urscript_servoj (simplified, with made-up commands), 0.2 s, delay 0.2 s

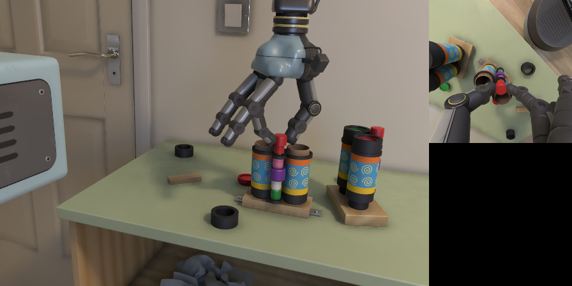R joints 40 46 39 108 -43 42 -112, 685 -115 941, -1 0 -100, -72 69 1, 18, tips 0 -21 175, 30 117 163, 0 21 177, -30 117 163. Torso joints 581. Camera -14 -318 1144, 86 42 -30, 44 -90 3
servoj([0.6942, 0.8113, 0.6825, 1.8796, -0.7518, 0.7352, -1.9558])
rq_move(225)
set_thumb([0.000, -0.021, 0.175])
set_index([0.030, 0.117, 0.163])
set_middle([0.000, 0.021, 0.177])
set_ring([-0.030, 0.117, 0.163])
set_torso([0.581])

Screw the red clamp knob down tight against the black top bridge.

servoj([0.5570, 0.7452, 0.4898, 1.8816, -0.5514, 0.6555, -1.2959])
rq_move(250)
set_thumb([0.000, 0.000, 0.166])
set_index([0.030, 0.105, 0.171])
set_middle([0.000, -0.012, 0.162])
set_ring([-0.030, 0.104, 0.172])
